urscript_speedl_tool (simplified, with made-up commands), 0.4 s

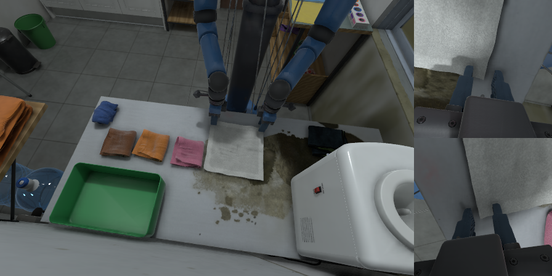R 52 762 490, -1 99 -11, -15 -11 -98, 30. L 273 760 456, -2 99 -10, 14 10 98, 30. Base. Camera 1540, 2 89 46, 100 -2 0

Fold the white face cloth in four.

right: speedl(in_tool([0.000, 0.002, 0.007, 0.02, 0.00, 0.00]), a=5)
right: rq_move(174)
left: speedl(in_tool([0.001, -0.007, 0.009, 0.00, -0.02, 0.02]), a=5)
left: rq_move(173)
set_base([0.000, 0.000, 0.000])
